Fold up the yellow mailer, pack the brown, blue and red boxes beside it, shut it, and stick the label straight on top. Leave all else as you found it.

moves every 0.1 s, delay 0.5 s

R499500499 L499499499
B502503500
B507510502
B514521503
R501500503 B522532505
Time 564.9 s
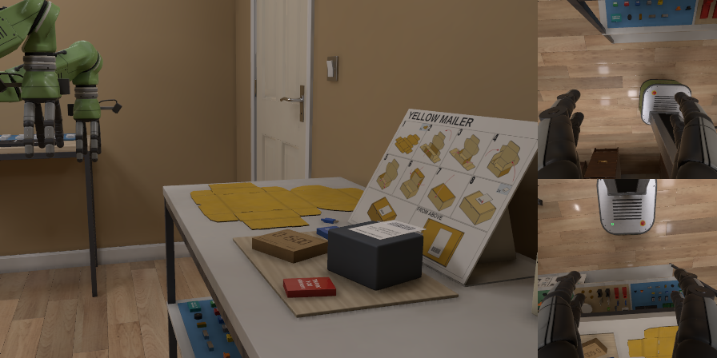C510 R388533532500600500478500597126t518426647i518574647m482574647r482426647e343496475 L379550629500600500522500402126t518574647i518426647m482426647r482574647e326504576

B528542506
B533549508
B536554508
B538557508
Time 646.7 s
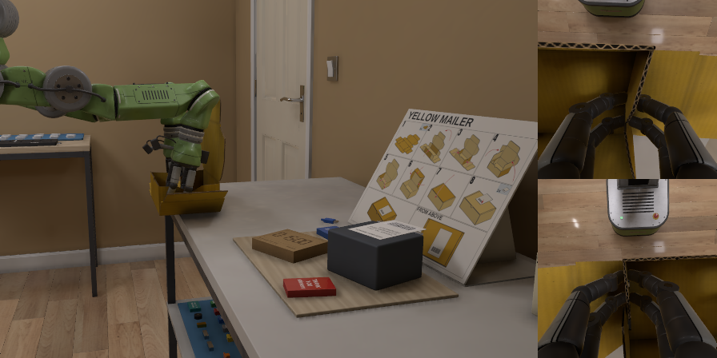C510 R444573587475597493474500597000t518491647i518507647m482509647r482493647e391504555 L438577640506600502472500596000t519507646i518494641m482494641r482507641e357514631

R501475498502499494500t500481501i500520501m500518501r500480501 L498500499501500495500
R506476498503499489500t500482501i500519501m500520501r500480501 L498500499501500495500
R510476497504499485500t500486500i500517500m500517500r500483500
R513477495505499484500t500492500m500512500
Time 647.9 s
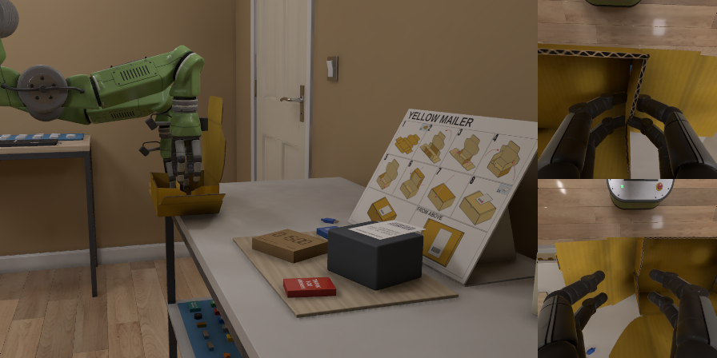C510 R454555575498600508472492596061t518461647i518539646m482539647r482461646e383504545 L438576640513599504472500596000t519507646i518494641m482494641r482507641e353516630

R512512464515500504500
R507520474512501503500
R504525484509501502500
R502525491507500502500
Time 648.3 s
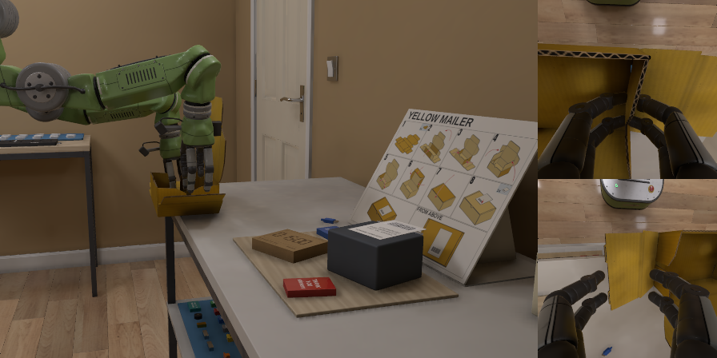C510 R462556557491596528473470592062t518461647i518539647m482539646r482461646e390503535 L438576640513599504472500596000t519507646i518494641m482494641r482507641e352516630

R500524497505500501500
R498522503503500500500
R496516508
R495508512500500500500m500504501
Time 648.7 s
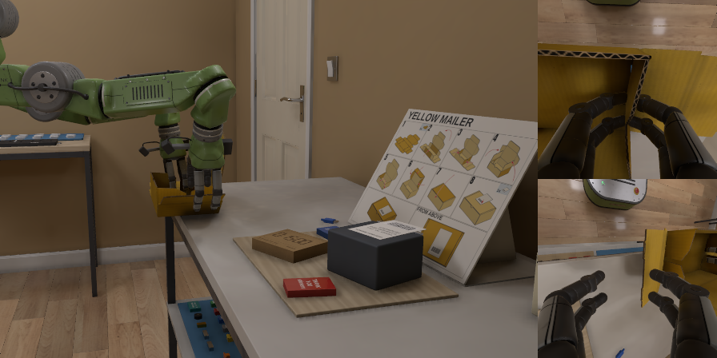C510 R466563546486588546475452584062t518461647i518539647m482539646r482461646e397504526 L438576640513599504472500596000t519507646i518494641m482494641r482507641e352516630

R494497514m500506501
R494489515499500500500m500507501
R494483516498500499500m500509501
R494482517
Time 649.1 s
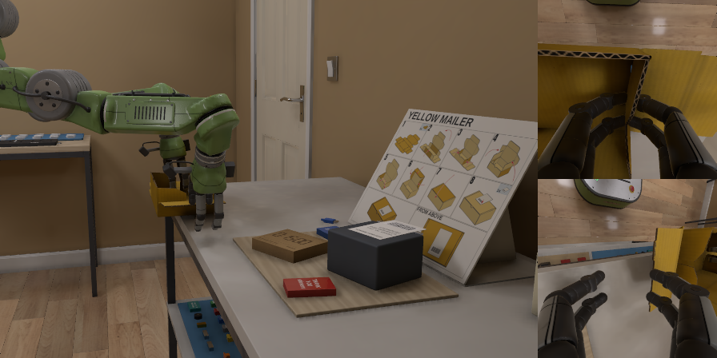C510 R466571546485585551476447581062t518461647i518539647m482535646r482461646e399507525 L438576640513599504472500596000t519507646i518494641m482494641r482507641e352516630

R494482518498499500500m500510501
R493483518498499500500m500509501
R493484519498500500500m500509501
R493485519498500500500
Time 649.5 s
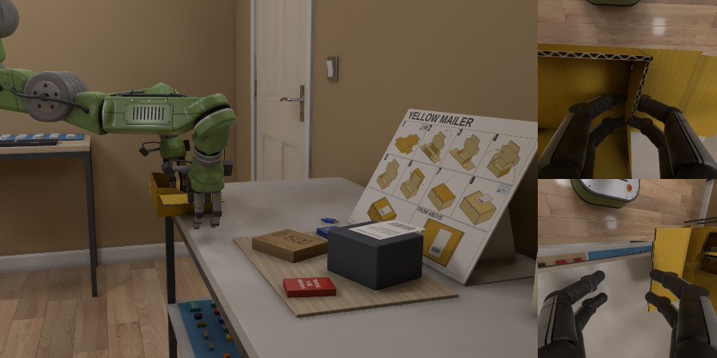C510 R464568550486585550476448582062t518461647i518539647m482535646r482461646e397507527 L438577640513599504472500596000t519507646i518494641m482494641r482507641e352516630

R495490513
hold
Rm500498500
Rm500496500
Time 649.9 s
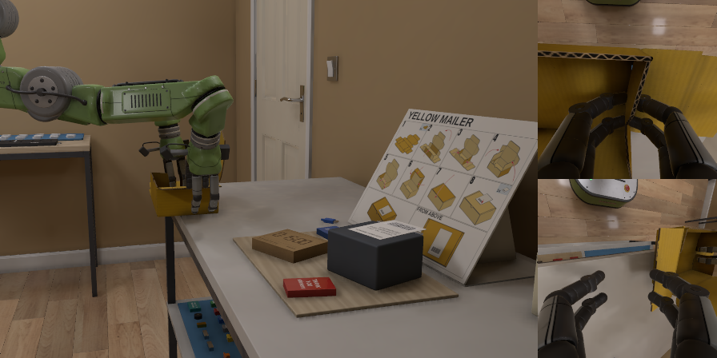C510 R462561557486586549476450583062t518461647i518539647m482540647r482461646e394505530 L438577640513599504472500596000t519507646i518494641m482494641r482507641e352516630

R498498501t500503500i500497500m500499499r500503500
R494494507501500500500t500505500i500495500m500495499r500505500
R490490515502501500500m500490499 L499501500
R490489521503501501500t500505500i500495500m500488500r500505500 L499505500500500498500
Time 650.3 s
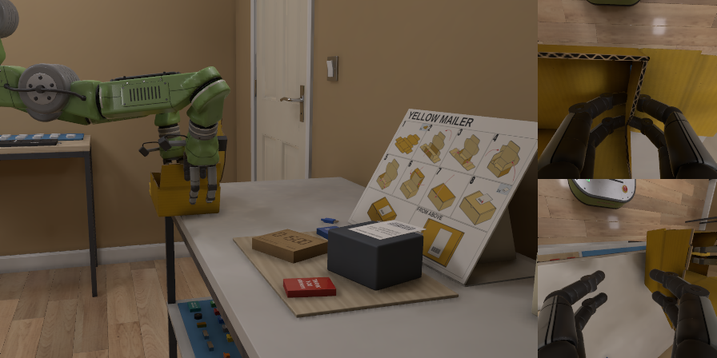C510 R461559560486587548476451583062t518461647i518539647m482545647r482461646e393504532 L438577640513599504472500596000t519507646i518494641m482494641r482507641e352516630

R491490524t500505500i500495500m500495500r500505500 L499509500501500496500
R492492524502500501500m500496500 L498511500501500495500
R493493524t500509498i500488498m500488498r500513498 L498513500501500496500t499499500
R494495524t500518494i500474492m500474492r500526492
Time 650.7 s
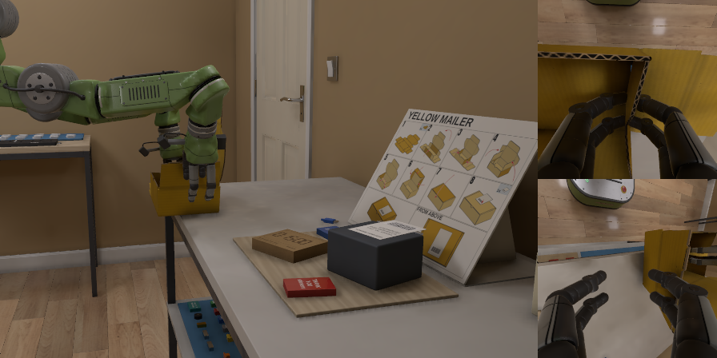C510 R460557563486586549476449583054t518465647i518535647m482538646r482465646e391503532 L438577640513599504472500596000t519507646i518494641m482494641r482507641e352516630

R495497523t500499500i500501500m500501500r500499500 L498512500500500499500t499498501
R495496520498500500500i500509502m500510502r500491502 Lt499496501
R496494516497500499500m500519505 Lt498494501
R496496515496500498500i500509502m500514503 L498513501t498492500
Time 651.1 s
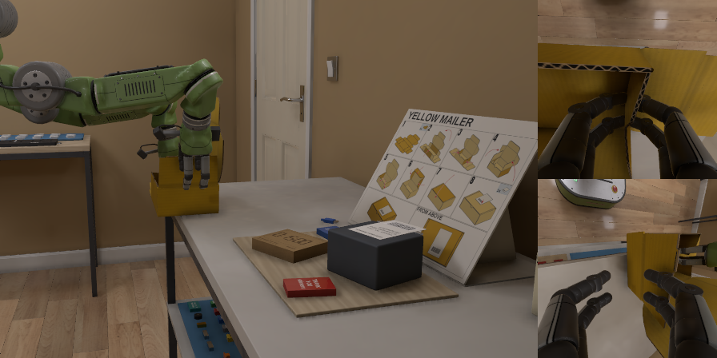C510 R456554572486585551477447582042t518471646i518529646m482529646r482471646e389503535 L438577640519598506472500596000t519507645i518494640m482494641r482507641e349518630

R497499514496500499500i500503501
R497502513496500499500i500501500m500507501
R498505512496500499500m500504501
R498507511496499499500m500503500
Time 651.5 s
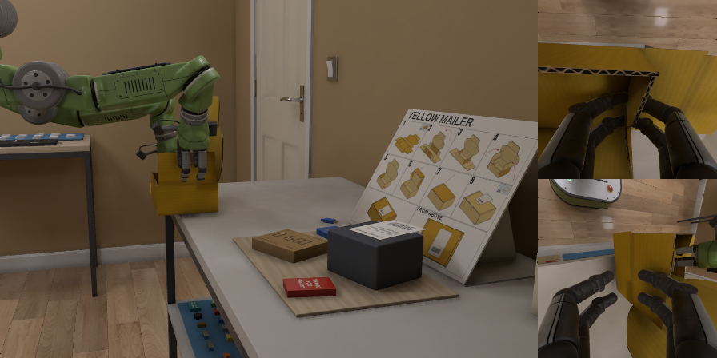C510 R454552580486586549477449583040t518471646i518527646m482528646r482472646e387502538 L438577639520598506471500596000t519508646i518495640m482494641r482507641e349518630

R498507510496499499500m500502500 Le497515500
R498508509496500499500m500501500 L499511501499500502500
R498509508496500499500m500501500 L500509501498500505500
R499510507495500499500m500499500 L500506501497500507500
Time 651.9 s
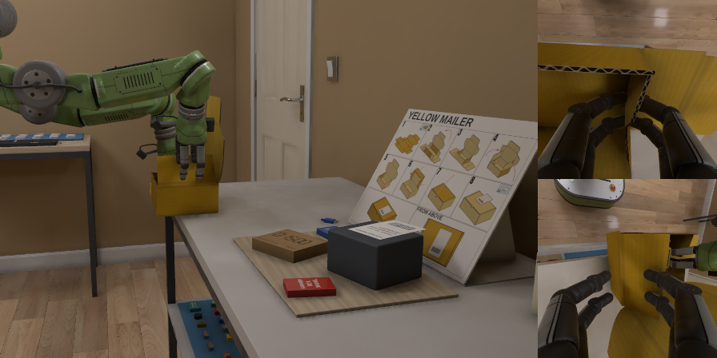C510 R453552585488589544476454586044t518470646i518530647m482534647r482470646e386503541 L438577640519598506471500596000t519506647i518494640m482494641r482507641e350518630

R499509506496500499500m500498500 L500503501497501507500
R498509505496500499500m500497500 L500501501498501506500t501499496
R498509503496500499500m500496500 L499500501499500504500t502498493
R498509503497500499500m500496500 L499499501499500502500t503497493
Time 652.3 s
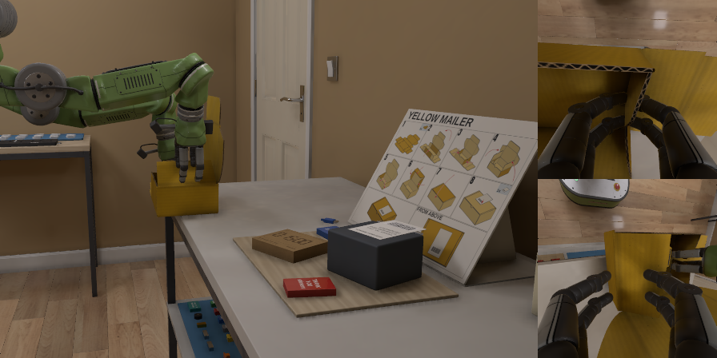C510 R452555588489591539475459588044t518470646i518530647m482534647r482470646e385504543 L438577640515599505471499596000t518507648i518494640m482494641r482507641e352518630

R498510502m500495499 Lt502490490i500512493
R498515501 Lt502483491i500510494m500517491r500483491
R499520499m500496499 Lt501481492i500509495
R499523499i500499500m500497500
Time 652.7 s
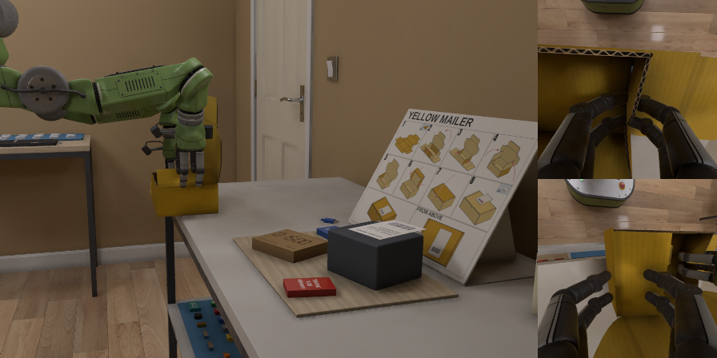C510 R452559590490593534474464590044t518470646i518530647m482534647r482470646e385505544 L438577640507600502472500596000t518511647i518497640m482494641r482507641e357515631

R499523500
R499523500
R499522500
R500514499
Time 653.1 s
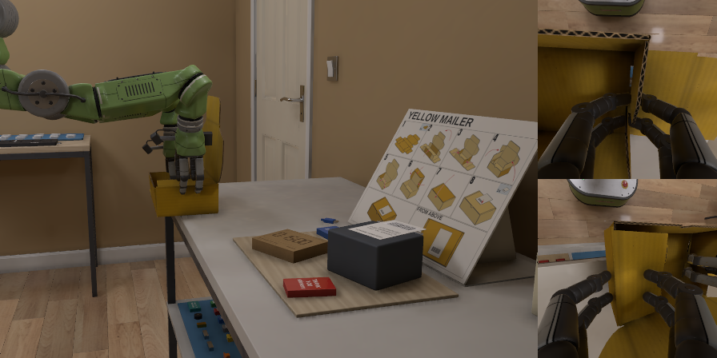C510 R451565590490594533474466590044t518470646i518531646m482530646r482470646e384508545 L438576640506600502472500596000t520511644i518498639m482494641r482507641e357515631

R500506499m500499500
hold
hold
R499499499t500502500m500499500r500502500 L499503499500500500500
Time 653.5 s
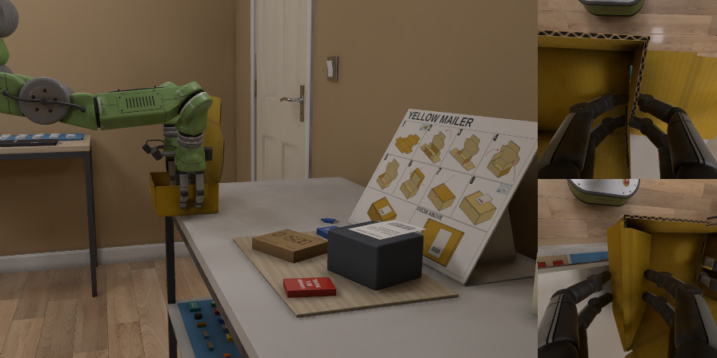C510 R451574590490594533474465590044t518470646i518530646m482529646r482470646e384511545 L438576640506600502472500596000t520510644i518496639m482494641r482507641e357515631

R499498497t500504500i500500501m500499500r500504500 L499504499500500499500
R500498496500501500500t500504500i500501500m500500501
R500498496t500504500i500499500m500499500r500504500
R500498496t500504500i500499499m500499499r500504500
R500498496t500504500m500498499r500504500
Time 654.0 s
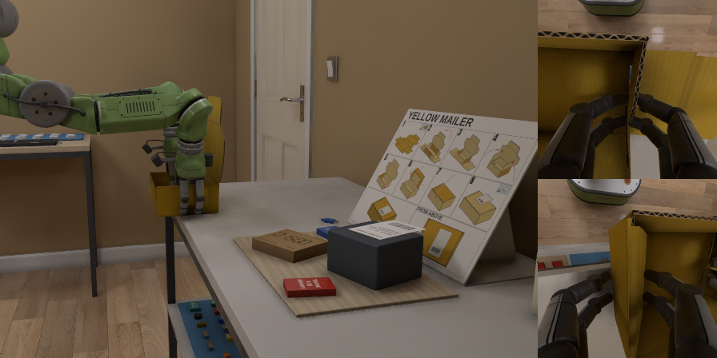C510 R452575590491594533474466590044t518471646i518531646m482530646r482470646e384512545 L438576640506600502472500596000t520510644i518496639m482494641r482507641e357515631

R500498496t500504500m500498499r500504500
R500498496t500504501i500499500m500499500r500504501
R500498496500501500500t500504501i500499500m500499500r500504501
R500498496t500505500i500499500m500499500r500504500
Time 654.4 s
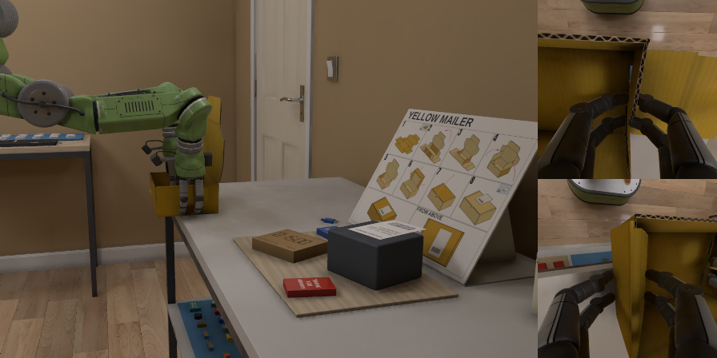C510 R451575589491594533475466590041t518475646i518533647m482532647r482474646e384512544 L438577640508600502472500596000t520509644i518496639m482494641r482507641e357515631

Rt500506500i500499500r500506500
Rt500506500m500499500r500506500
Rt500501500i500499500r500505500
Rm500499499r500506499
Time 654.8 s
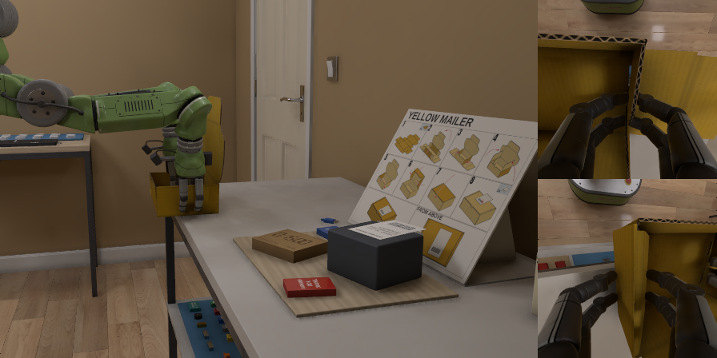C510 R452574588491594533475466591038t518480647i518534647m482534647r482479647e384511544 L438577640508600502472500596000t520509644i518496639m482494641r482507641e357515631

Rt500509496i500488497m500488497r500510496
Rt500523489i500467489m500467489r500528485
Rt500533480i500451478m500451478r500542470
Rt500531480i500456477m500456477r500541468
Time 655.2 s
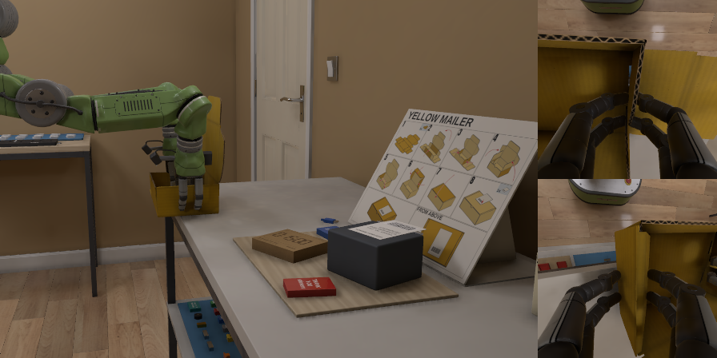C510 R452574587491594533476466591035t518485648i518536647m482536647r482484647e384511543 L438577640508600502472500596000t520509644i518496639m482494641r482507641e357515631

Rt500529481i500458478m500458478r500540469
Ri500460479m500459479
Ri500466483m500465483
Rt500522485m500469484r500533474
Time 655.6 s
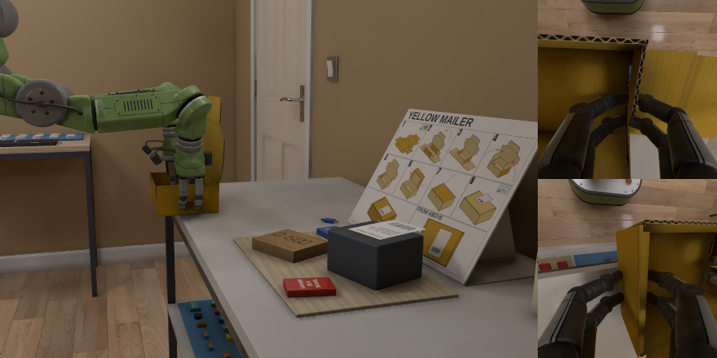C510 R452574586491594533476466591018t518492644i518526645m482526645r482492644e384511543 L438577640508600502472500596000t520509644i518496639m482494641r482507641e357515631

Ri500468483m500468483
hold
R499499502503500501500
R499499501507500502500
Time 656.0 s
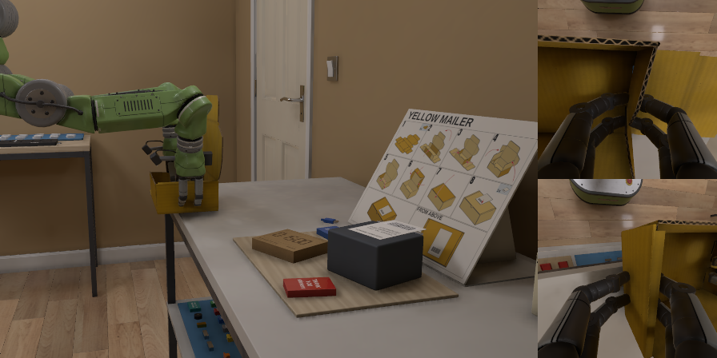C510 R452574586491594532476466591004t518498642i518518642m482518642r482497642e383511543 L438577640508600502472500596000t520509644i518496639m482494641r482507641e357515631

R499499501509500502500
R499500501507500502500
R499500502501499500500i500467481m500466481
R499500503493499498500
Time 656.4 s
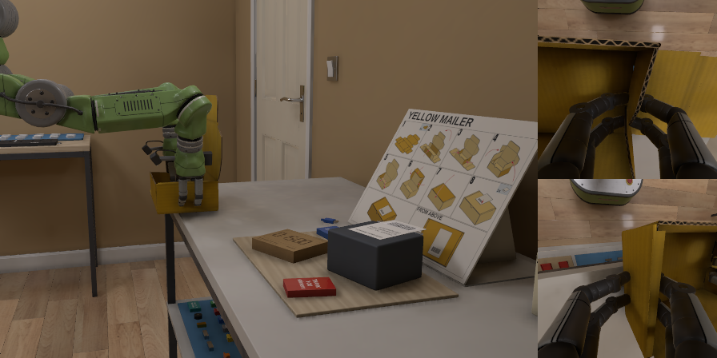C510 R452574586491594533476466591004t518498642i518518643m482518643r482498642e383511543 L438577640508600502472500596000t520509644i518496639m482494641r482507641e356515631

R498500504486500497500
R498501504483500496500
R498502504482500495500
R498503504483499495500i500468483r500532476
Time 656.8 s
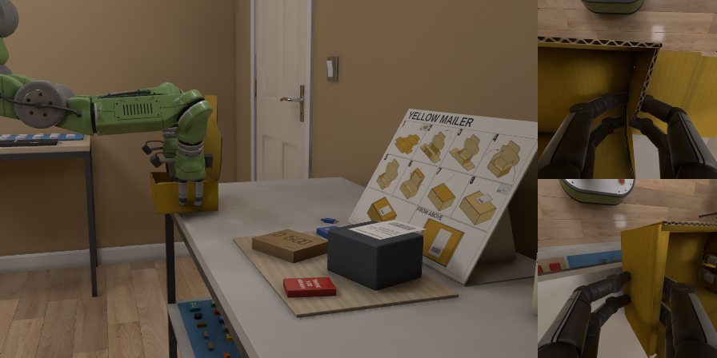C510 R452574586490592539477460589004t518499642i518519643m482519644r482498642e384512542 L438577640508600502472500596000t520509644i518496639m482494641r482507641e356515631

R498503503485500496500i500469484m500469483
R498504503487500497500
R498504502491500498500
R499505501495500499500
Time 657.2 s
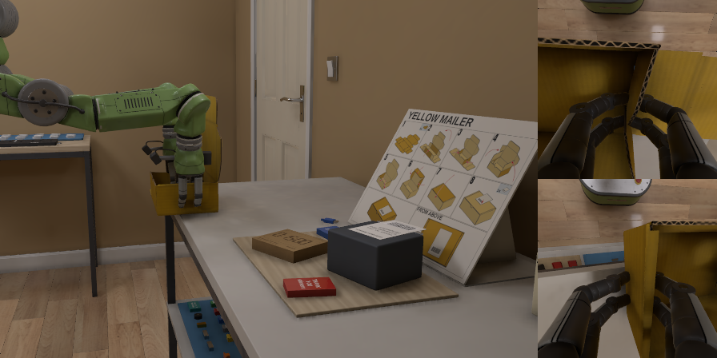C510 R452575587495598518475482595003t518498642i518517642m482517642r482498641e383511547 L438577640508600502472500596000t520509644i518496639m482494641r482507641e356515631

Rt501523483i500471486m500471486r500533474
hold
hold
R500500500500500500500
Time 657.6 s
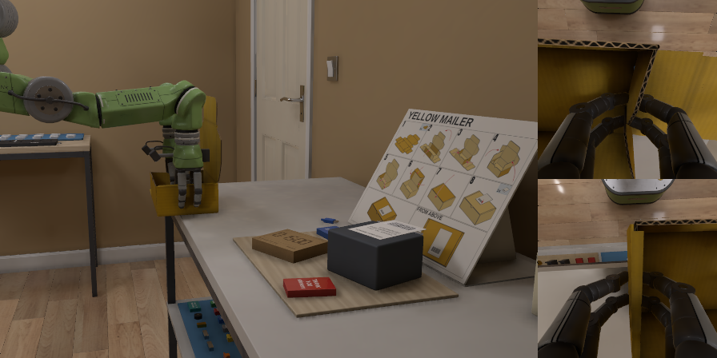C510 R452575587500600500474500597003t518497643i518516641m482516641r482497642e383510551 L438577640508600502472500596000t520509644i518496639m482494641r482507641e357515631

hold
hold
hold
hold
R499499500500500500500
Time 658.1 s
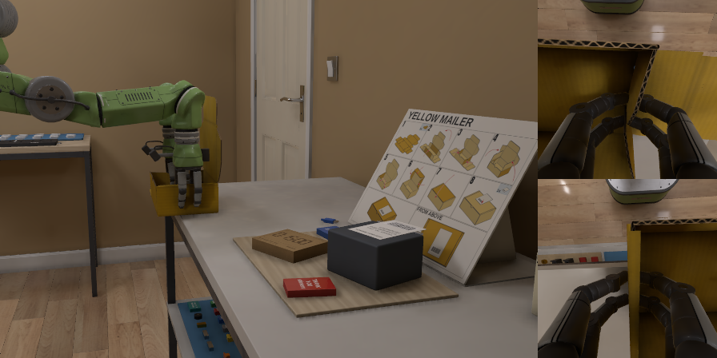C510 R452575587501600499474501597003t519497643i518516641m482516641r482497642e384510551 L438577640508600502472500596000t520509644i518496639m482494641r482507641e357515631

hold
Rt500524482i500472486r500534473
hold
Rt500521485i500475489m500475488r500530478
Rt500509495i500489497m500489497r500514493
Rt500499500i500500501m500500501r500500501
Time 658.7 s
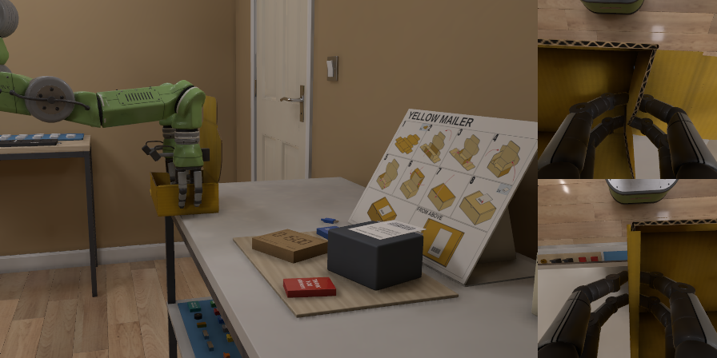C510 R452575587501600500474501597003t518497643i518516641m482516641r482497642e383510551 L438577640508600502472500596000t520509644i518496639m482494641r482507641e356515631

Rt500499500i500501500m500501500r500499500
Rt500499499i500501500m500501500r500499499
Rt500499500i500502500m500502500r500499499
Rt500497499i500503500m500503500r500498499
Ri500503500m500503500
Rr500498500
Rt500495501i500502501m500502501r500494501
Rt500491503i500503503m500503503r500490503
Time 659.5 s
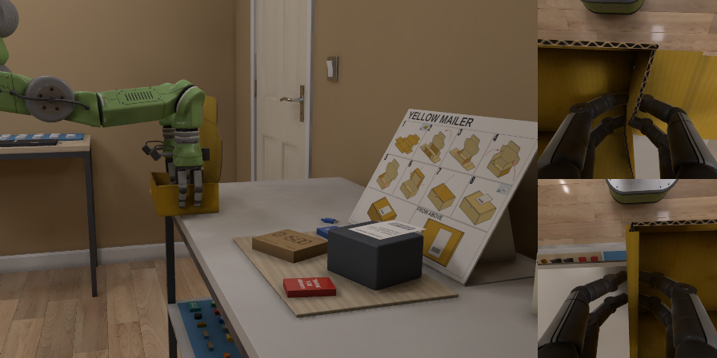C510 R452575587501600499474501597008t518494643i518518642m482518642r482494643e383510551 L438577640508600502472500596000t520509644i518496639m482494641r482507641e356515631

R499501500t500490503r500489503
R498501500499500500500i500501503m500501503
R498499500t500496501i500499502m500499502r500495501
R499495500i500498501m500498501r500497501
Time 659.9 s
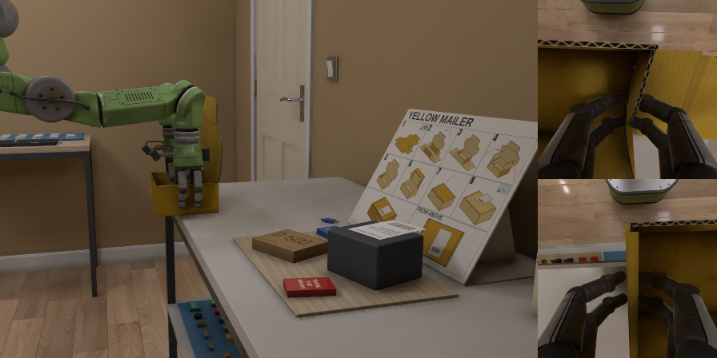C510 R452575587501600499474501597014t518491643i518521642m482521642r482491643e383510551 L438577640508600502472500596000t520509644i518496639m482494641r482507641e356515631

R499492501502500494500t500498501i500497501m500497501
R499491501504500488500i500498500
R498490501505500483500m500499500
R499490501505500482500
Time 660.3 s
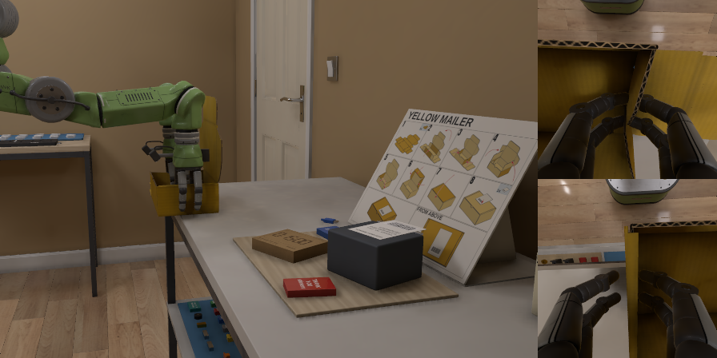C510 R452575587501600498474502597027t518481646i518523646m482524646r482481646e383510551 L438577640508600502472500596000t520509644i518496639m482494641r482507641e356515631

R499491501505500482500
R499491501505500482500
R499491501505500482500
R499491501505500482500
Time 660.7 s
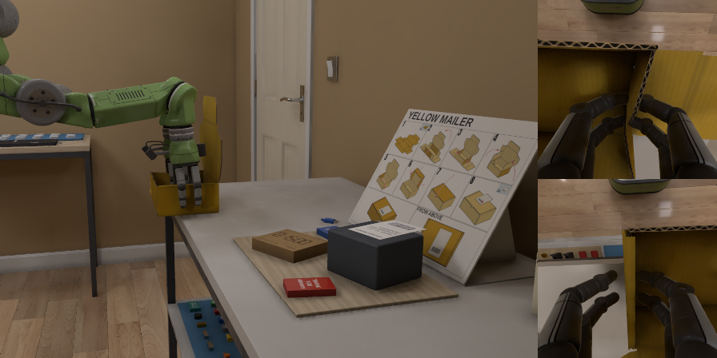C510 R452572588515599503474501597026t518479647i518521646m482521647r482480647e376513548 L438577640508600502472500596000t520509644i518496639m482494641r482507641e356515631

R499491501506500482500
R499491501506499482500
R500491501505500482500
R499492501504499482500
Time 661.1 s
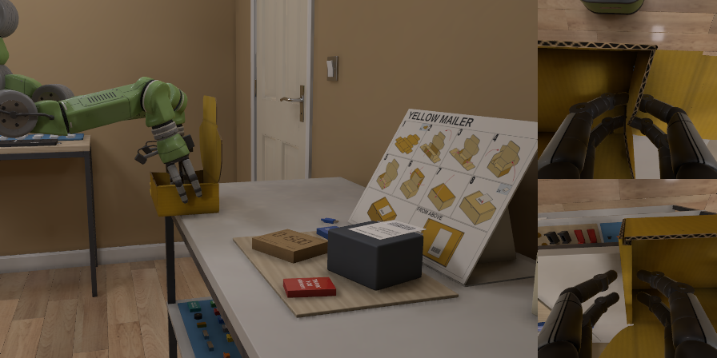C510 R453568588539592509474501597026t518479647i518521646m482521646r482480647e363518542 L438577640508600502472500596000t520509644i518496639m482494641r482507641e357515631

R499494502497492486500
R498498503488484490500
R499500503487486495500
hold
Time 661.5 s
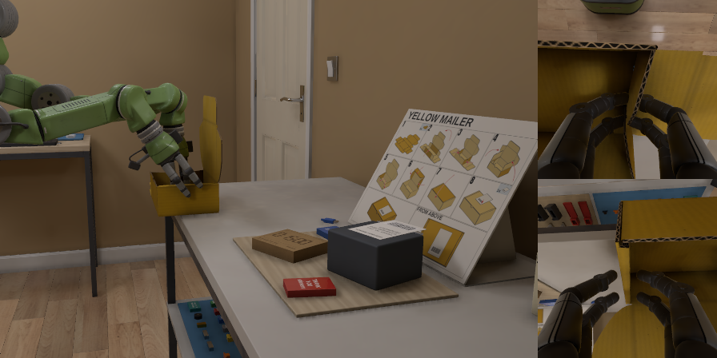C510 R453564589560578516474500597026t518479647i518521646m482521646r482480647e353523536 L438577640508600502472500596000t520509644i518496639m482494641r482507641e357515631

hold
R499500500
Rt500502500i500499500m500499500r500502500
Rt500505500i500496500m500495500r500505500
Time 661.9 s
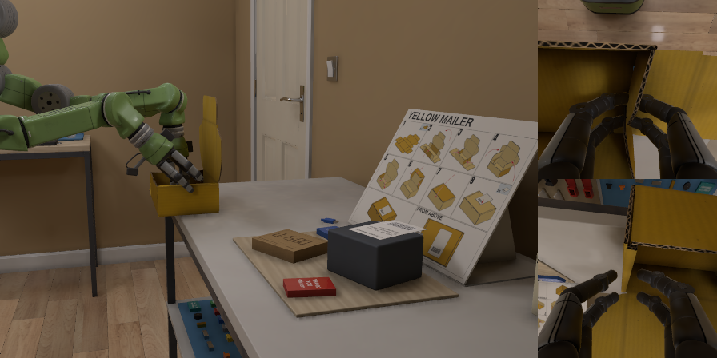C510 R453562590568571518460515591026t518479647i518521646m482521646r482480647e349524533 L438577640508600502472500596000t520509644i518496639m482494641r482507641e357515631

Rt500505500
Rt500505500i500496500m500495500r500505500
Rt500505500i500496500m500495500r500505500
Rt500505500i500496500m500495500r500505500
Rt500501500i500496500m500495500r500505500
Ri500496500m500495500r500505500
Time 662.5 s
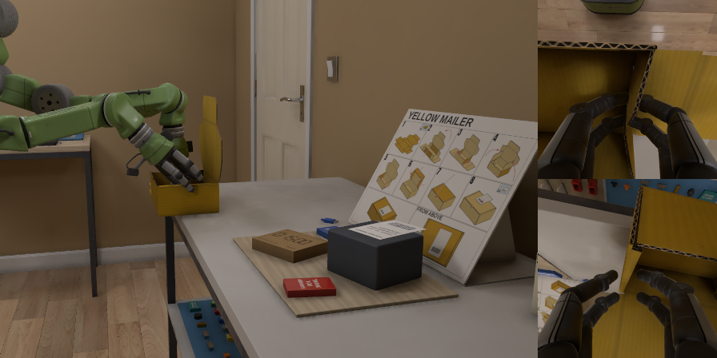C510 R453562590568571518459516590021t518482647i518519646m482519646r482482647e349524533 L438577640508600502472500596000t520509644i518496639m482494641r482507641e357515631

Ri500496500m500495500r500505500
Ri500496500m500495500r500505500
Ri500495500m500495500r500505500
Ri500495500m500496500
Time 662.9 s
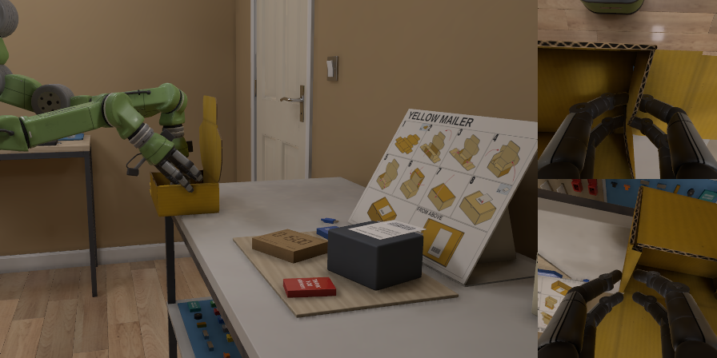C510 R453562590568571518460516590012t518487647i518514646m482513647r482488647e349524533 L438577640508600502472500596000t520509644i518496639m482494641r482507641e357515631

Rt500503499i500498499m500497499r500503499
Rt500507497i500494497m500493496r500508496
Rt500511495i500489494m500488493r500513493
Ri500488494m500487493r500513493
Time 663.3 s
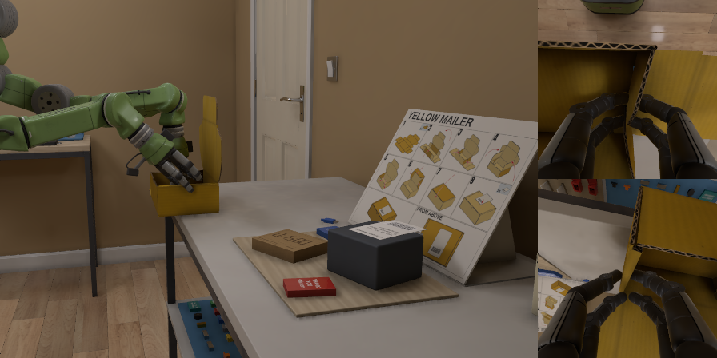C510 R453562590568571518460516590009t518486647i518510647m482508647r482493647e349524533 L438577640508600502472500596000t520509644i518496639m482494641r482507641e357515631

Rt500510496i500488494
R499502500
R499504500
R499507500
R499509500
R499511499
R499513499
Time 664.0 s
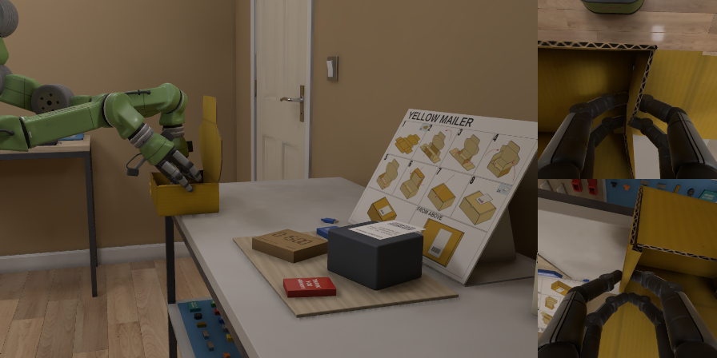C510 R453562590568571518460516590005t518487646i518509646m482506646r482495646e349524533 L438577640508600502472500596000t520509644i518496640m482494641r482507641e357515631

R499515499
R498514499
R498516498
R499518498
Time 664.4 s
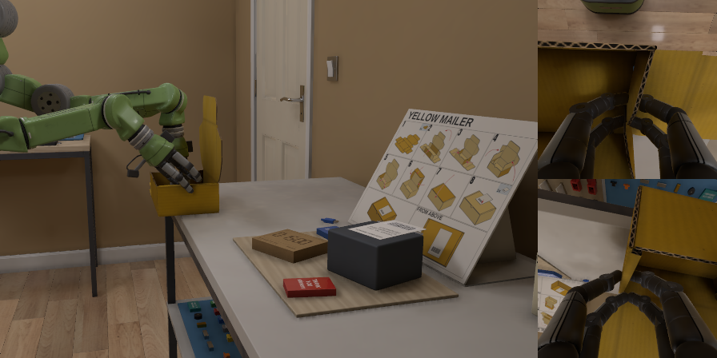C510 R453563591569570518460516590005t518487646i518508645m482506646r482495646e349525533 L438577640508600502472500596000t520509644i518496640m482494641r482507641e357515631

hold
R498517498
hold
hold
